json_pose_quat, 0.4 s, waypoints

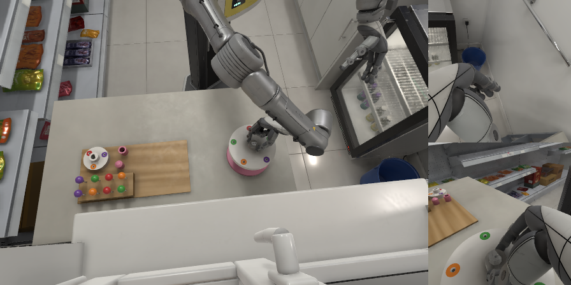R 588 -342 131, 3 -61 -79, -100 -2 -2, 16, tips 15 28 134, 17 71 135, 7 49 68, -11 46 61. L 652 -11 340, 30 -69 -66, -60 -67 44, 104, tips 9 10 133, 25 -112 135, 6 -113 135, -11 -113 131. Base. Camera 727 -667 950, -27 24 -93, 63 78 2
{"right": {"position": [0.588, -0.342, 0.131], "rotation": [0.218, 0.674, -0.666, 0.235], "gripper": 0.016, "thumb": [0.015, 0.028, 0.134], "index": [0.017, 0.071, 0.135], "middle": [0.007, 0.049, 0.068], "ring": [-0.011, 0.046, 0.061]}, "left": {"position": [0.652, -0.011, 0.340], "rotation": [0.323, 0.876, -0.244, 0.261], "gripper": 0.104, "thumb": [0.009, 0.010, 0.133], "index": [0.025, -0.112, 0.135], "middle": [0.006, -0.113, 0.135], "ring": [-0.011, -0.113, 0.131]}, "base": [0.000, 0.000, 0.000]}

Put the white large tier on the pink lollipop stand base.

{"right": {"position": [0.588, -0.342, 0.069], "rotation": [0.220, 0.669, -0.672, 0.229], "gripper": 0.001, "thumb": [0.016, 0.049, 0.127], "index": [0.020, 0.051, 0.128], "middle": [0.007, 0.048, 0.068], "ring": [-0.011, 0.046, 0.060]}, "left": {"rotation": [0.323, 0.876, -0.244, 0.262]}}
